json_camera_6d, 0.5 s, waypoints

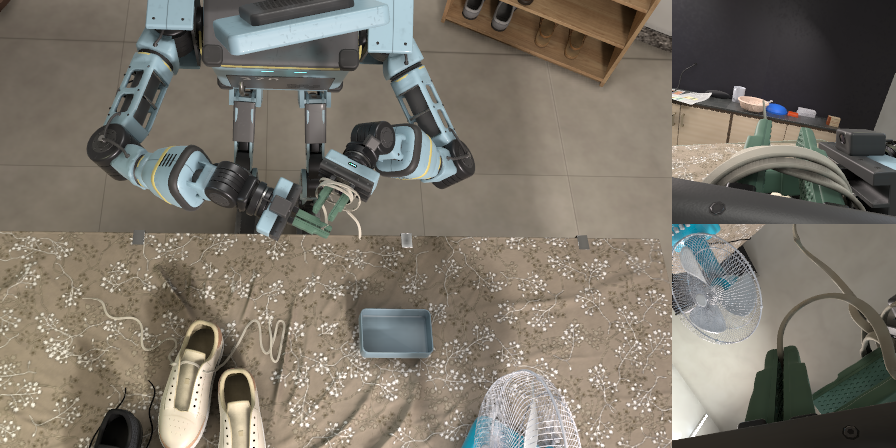R -23 13 1420, 90 43 3, 42 -89 18, 3. L -20 -27 1388, -46 71 -53, -88 -46 15, 22. Camera 1694, 8 -44 -90
{"right": {"position": [-0.023, 0.013, 1.420], "rotation": [-0.104, 0.153, 0.983, 0.415, -0.891, 0.183], "gripper": 0.003}, "left": {"position": [-0.020, -0.027, 1.388], "rotation": [0.134, -0.530, -0.838, -0.877, -0.458, 0.149], "gripper": 0.022}}

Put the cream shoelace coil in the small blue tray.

{"right": {"position": [-0.028, -0.010, 1.428], "rotation": [-0.104, 0.152, 0.983, 0.415, -0.891, 0.182], "gripper": 0.000}, "left": {"position": [-0.020, -0.027, 1.388], "rotation": [0.135, -0.529, -0.838, -0.877, -0.458, 0.149], "gripper": 0.022}}
